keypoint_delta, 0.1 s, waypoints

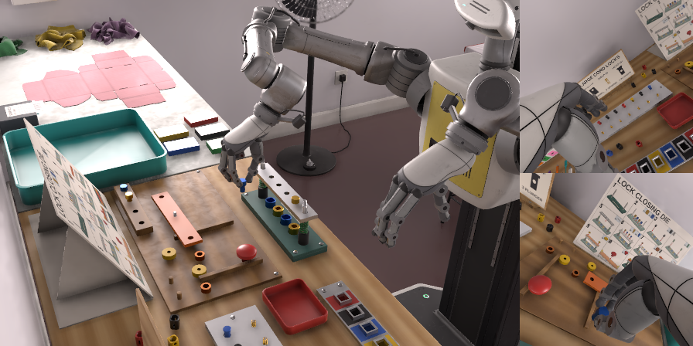R -39 744 1173, -1 100 -1, -93 -1 -37, 11, tips 16 35 134, 25 61 135, 6 63 135, -11 47 60. L 248 586 794, 0 100 0, 90 0 44, 104, tips 9 10 133, 25 -112 135, 7 -113 135, -11 -113 131. Base. Camera 882, 0 53 85, 100 0 0

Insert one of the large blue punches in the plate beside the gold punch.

R595487502493500498513501505t501513496i498493498m499493497r500500500 L499501500501499499501499499 B500500500
